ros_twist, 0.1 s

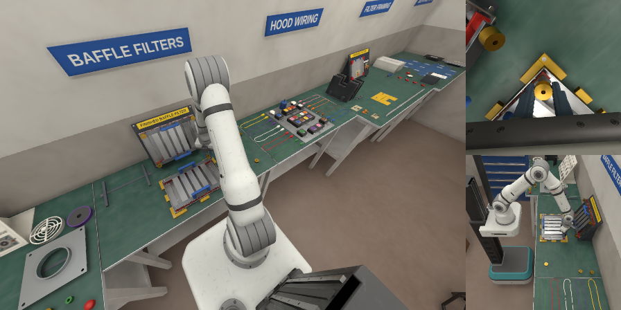R 549 -97 65, 0 0 -100, -67 -75 -1, 25. Base. Camera -12 107 769, 53 -36 -77, -56 -83 0

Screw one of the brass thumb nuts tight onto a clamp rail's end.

twist: {linear: {x: 0.001, y: 0.000, z: -0.022}, angular: {x: 0.00, y: 0.00, z: 0.00}}
gripper: {position: 0.020}
cmd_vel: {linear: {x: 0.000, y: 0.000}, angular: {z: 0.00}}
